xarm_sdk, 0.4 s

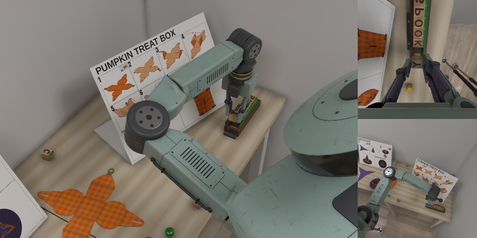R 642 -256 82, 4 -2 -100, -91 -42 -3, 27. Base. Camera -75 479 1021, 58 -43 -69, -59 -80 0
arm.set_servo_cartesian([641.8, -256.2, 82.0, -178.2, -2.2, -65.2])
arm.set_gripper_position(194)
base.move(0.0, 0.0, 0.0)

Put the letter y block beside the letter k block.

arm.set_servo_cartesian([643.6, -264.8, 64.4, -179.8, -0.3, -67.5])
arm.set_gripper_position(155)
base.move(-0.1, -0.1, 0.0)
